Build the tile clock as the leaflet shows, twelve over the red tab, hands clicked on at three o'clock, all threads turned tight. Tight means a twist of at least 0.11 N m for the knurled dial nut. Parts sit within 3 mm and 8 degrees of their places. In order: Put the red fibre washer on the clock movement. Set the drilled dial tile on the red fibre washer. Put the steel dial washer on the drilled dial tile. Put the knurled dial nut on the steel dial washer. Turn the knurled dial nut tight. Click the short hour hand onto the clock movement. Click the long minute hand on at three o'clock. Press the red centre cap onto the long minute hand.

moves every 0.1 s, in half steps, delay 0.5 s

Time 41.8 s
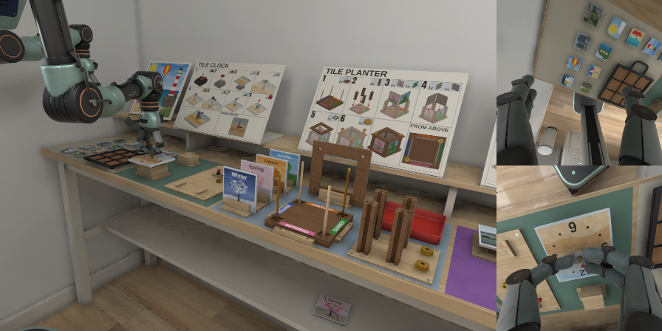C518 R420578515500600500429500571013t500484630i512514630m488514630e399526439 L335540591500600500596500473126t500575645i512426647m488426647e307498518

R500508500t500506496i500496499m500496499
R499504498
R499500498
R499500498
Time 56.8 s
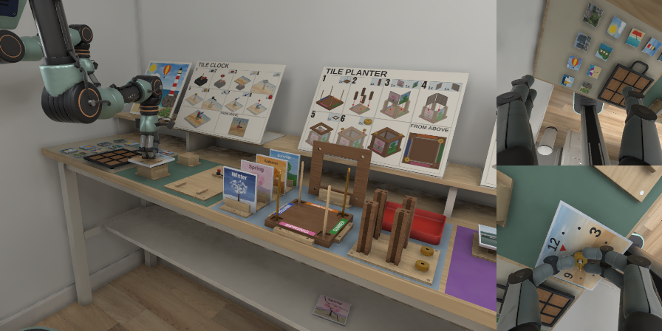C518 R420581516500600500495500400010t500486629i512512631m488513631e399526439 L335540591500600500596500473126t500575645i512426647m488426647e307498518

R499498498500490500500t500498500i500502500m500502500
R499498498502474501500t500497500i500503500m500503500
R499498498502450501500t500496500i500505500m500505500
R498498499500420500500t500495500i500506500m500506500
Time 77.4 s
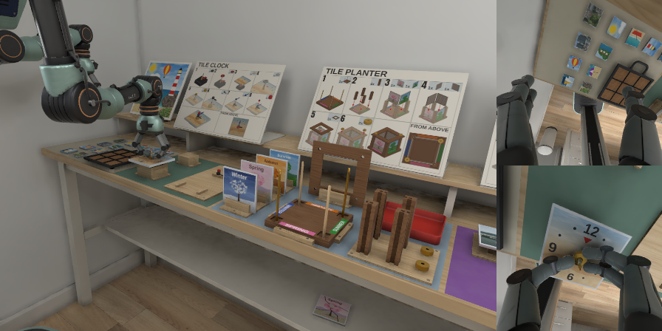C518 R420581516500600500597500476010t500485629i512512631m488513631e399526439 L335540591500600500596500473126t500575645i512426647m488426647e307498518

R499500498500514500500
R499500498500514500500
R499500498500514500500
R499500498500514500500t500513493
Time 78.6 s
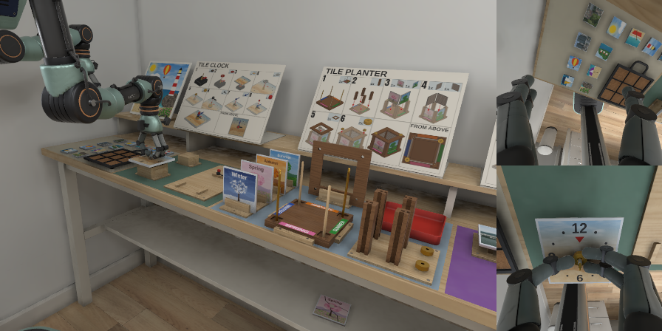C518 R420581516500600500584500445010t500485629i512512631m488513631e399526439 L335540591500600500596500473126t500575645i512426647m488426647e307498518

R499494498t500498500i500502500m500502500
R499484498t500496500i500504500m500504500
R501470498t500495500i500505500m500505500
R509448498t500497500i500505500
R519428497500502500500
R547426495500508500500
R577438492500514500500
R601466489500522500500
R610492487500530500500
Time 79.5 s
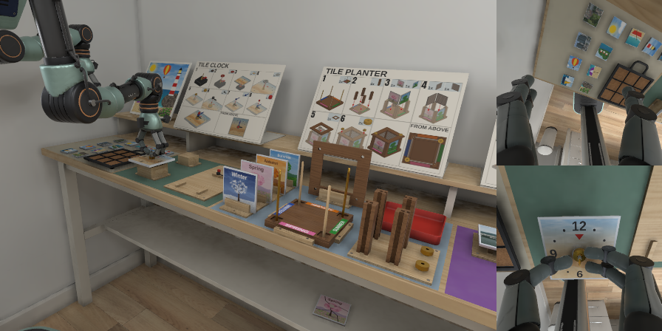C518 R420578515500600500584500445017t500481629i512515631m488516631e399526439 L335540591500600500596500473126t500575645i512426647m488426647e307498518

R608516486500534500500
R603532489500534500500
R596546490500536500500
R590552490502536501500
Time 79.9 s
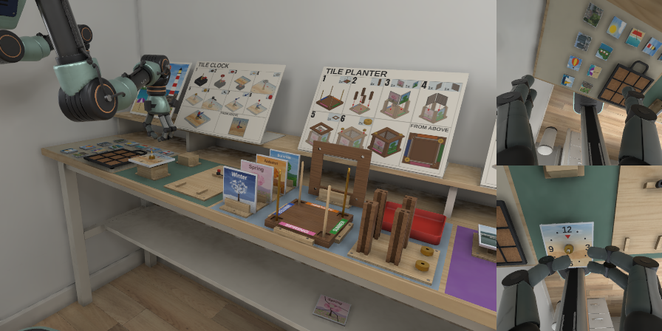C518 R430564515500600500581500441021t500480629i512519631m488518631e411524439 L335540591500600500596500473126t500575645i512426647m488426647e307497518

R582560490502536499500
R567564492501534498500
R545560494501532498500
R528554495501530498500
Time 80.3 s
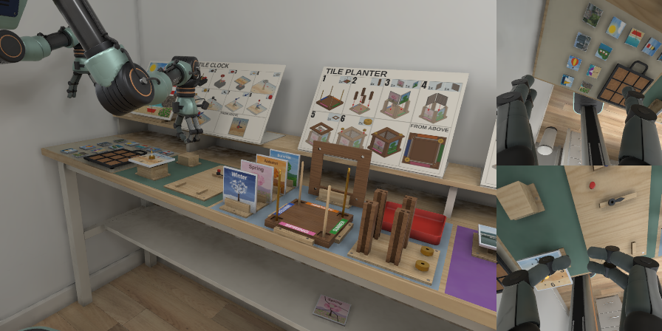C518 R453567512500600500564500423021t500480629i512519631m488518631e432517436 L335540591500600500596500473126t500575645i512426647m488426647e307498518

R513538497501522498500
R502524499501512498500
R499512498501506498500
R497504497
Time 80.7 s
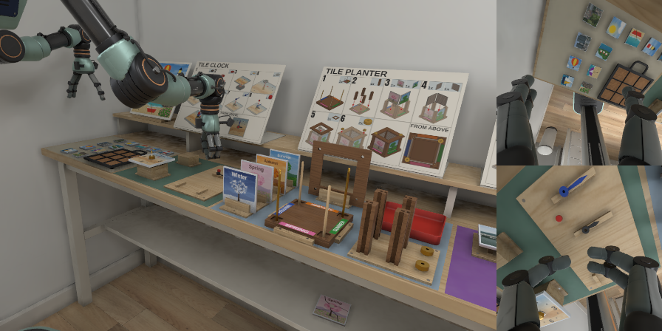C518 R471580511499600500542500409021t500480629i512519631m488518631e438513439 L335540591500600500596500473126t500575645i512426647m488426647e307498518

hold
hold
R498498499
hold
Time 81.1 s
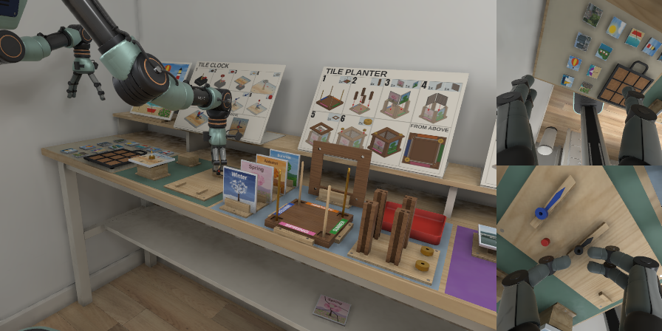C518 R475589510500600500527500404021t500480629i512519631m488518631e437513443 L335540591500600500596500473126t500575645i512426647m488426647e307498518

hold
R496500499502500501500
R496504499
R498506499
R498506499
hold
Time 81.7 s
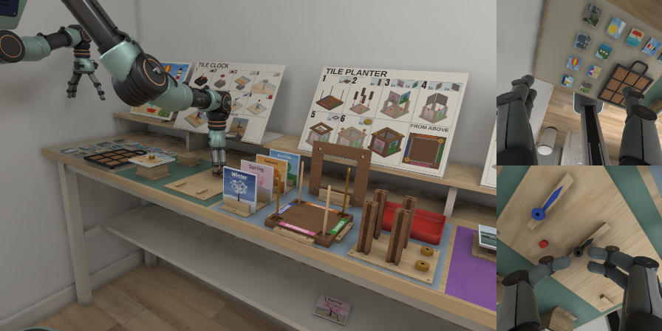C518 R475590510500600500526500403021t500480629i512519631m488518631e437513443 L335540591500600500596500473126t500575645i512426647m488426647e307498518

hold
hold
hold
hold
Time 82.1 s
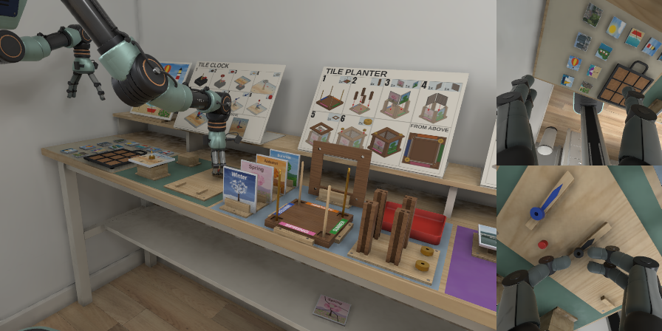C518 R475592511500600501526501403021t500480629i512519631m488518631e437513443 L335540591500600500596500473126t500575645i512426647m488426647e307498518

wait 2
R496496499500498500500t500506500i500494499m500494499
hold
Ri500495500
Rt500503500i500495500m500495500
R499498498500502500500t500503500i500495500m500495500
Rt500503500i500495500
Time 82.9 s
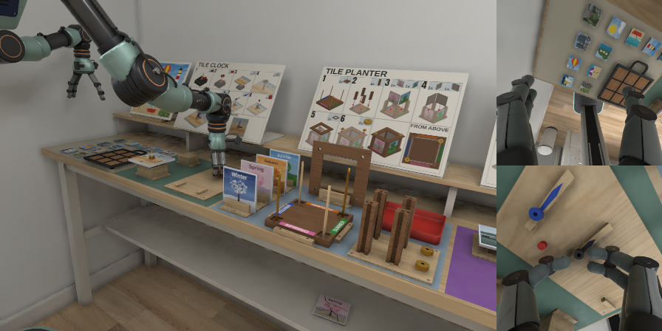C518 R475592511500600501526501403021t500480629i512519631m488518631e436513443 L335540591500600500596500473126t500575645i512426647m488426647e307498518

Rt500499500i500499500m500495500
Ri500500499m500495500
Rt500501499i500498499m500501500
Rt500504498i500497499m500500499
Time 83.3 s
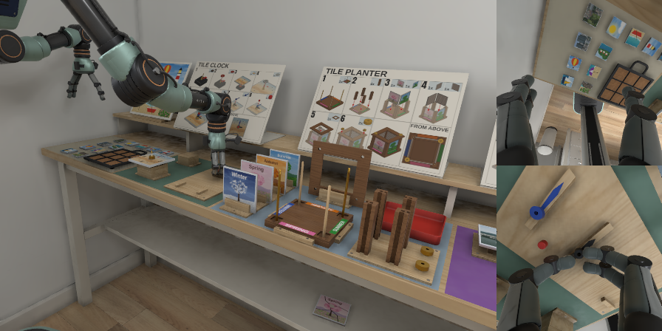C518 R475592511500600500526501404008t500486629i512512631m488511630e436513443 L335540591500600500596500473126t500575645i512426647m488426647e307498518

Rt500505498i500496499m500500499
Ri500495498m500498499
R496496499t500505497m500498499
R494486498t500506497i500493497m500498499
R488472499
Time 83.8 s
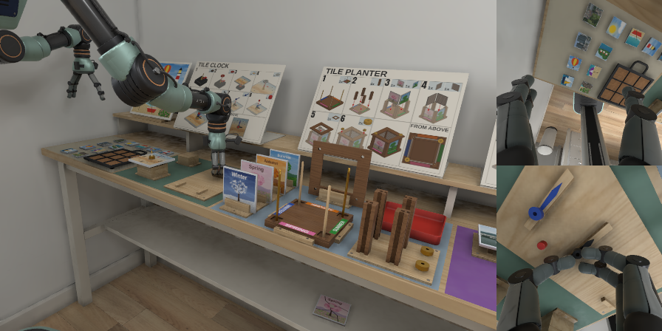C518 R475592510499600500526501403005t500486630i512511630m488506630e436513443 L335540591500600500596500473126t500575645i512426647m488426647e307498518

R469454500
R448446502
R424444504
R405444507
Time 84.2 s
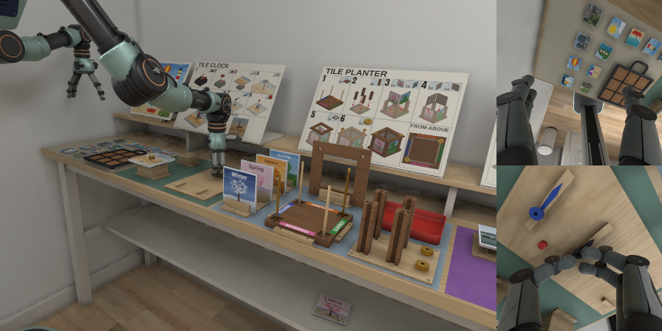C518 R475592511500600500526501403004t500487630i512511631m488506629e436513443 L335540591500600500596500473126t500575645i512426647m488426647e307498518

R394450508500502500500
R394458508
R390464507499502502500
R392468507
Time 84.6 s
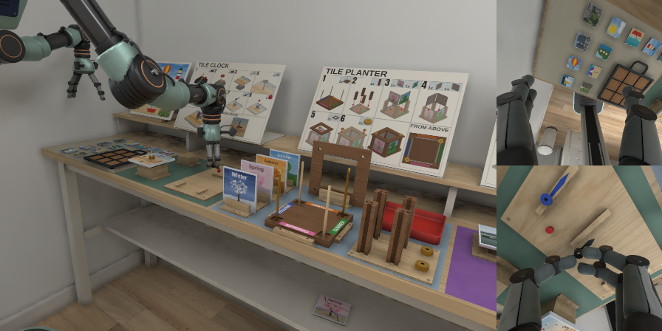C518 R469584511500600501526501403003t500488630i512512632m488505629e436514439 L335540591500600500596500473126t500575645i512426647m488426647e307498518

R398476507i500492495
R407482507498502499500
R422492505
R439502504500502500500
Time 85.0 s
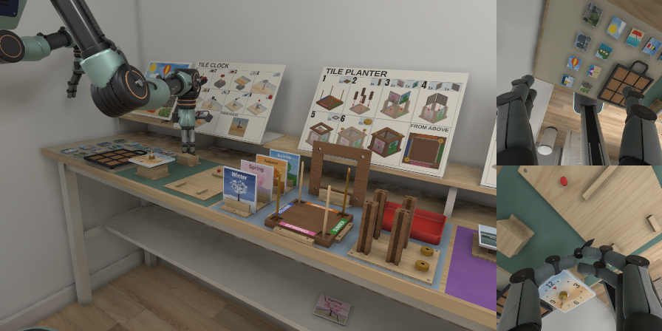C518 R448574513500600501525501403003t500488630i512512632m488504629e426520435 L335540591500600500596500473126t500575645i512426647m488426647e307497518

R465512500
R488518499
R501514498
R501508498
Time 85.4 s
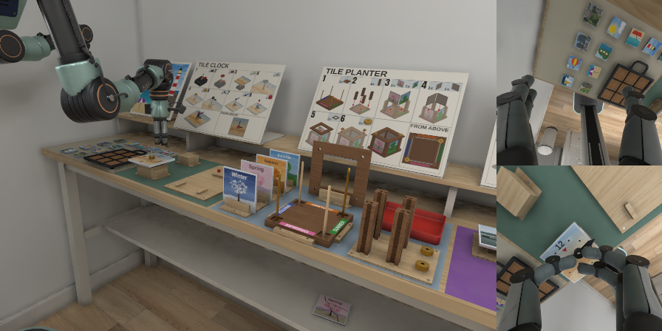C518 R427569514500600501524501403003t500488630i512512632m488504629e407525438 L335540591500600500596500473126t500575645i512426647m488426647e307497518

hold
hold
hold
hold
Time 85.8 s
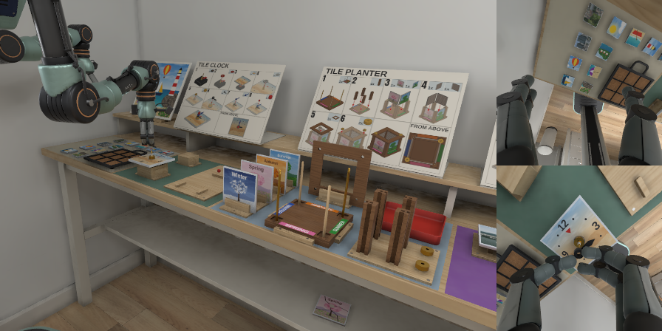C518 R418571515500600501523501403003t500488630i512512632m488504629e398526439 L335540591500600500596500473126t500575645i512426647m488426647e307497518

R501500498500498500500
R501504498500496500500
R501506498
R499508498
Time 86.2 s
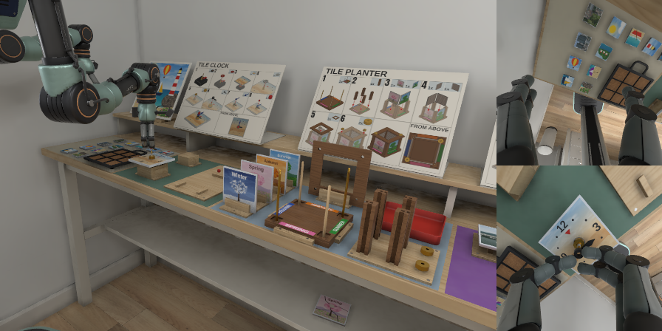C518 R418572515500600501523501403003t500488630i512512632m488504629e398526439 L335540591500600500596500473126t500575645i512426647m488426647e307497518

R499508498t500504498i500491495
R499508498
R499508498
R498510499
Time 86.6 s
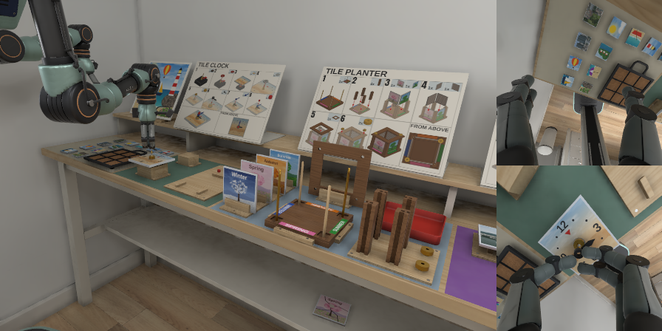C518 R419573515500600501524501403003t500488630i512512632m488504629e398526439 L335540591500600500596500473126t500575645i512426647m488426647e307498518

R498510499
R499508498
R501508498
R501508498
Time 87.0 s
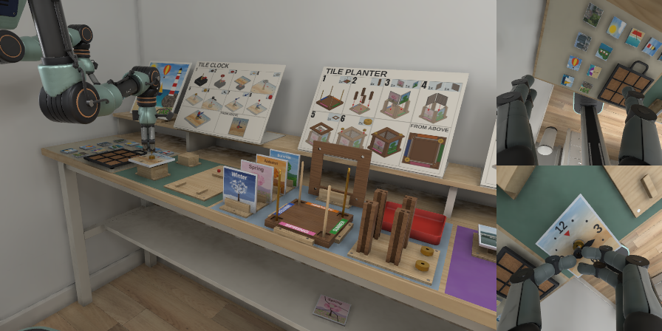C518 R419575515500600500524500403003t500487630i512511632m488504629e398526438 L335540591500600500596500473126t500575645i512426647m488426647e307498518

hold
R499500498
hold
hold
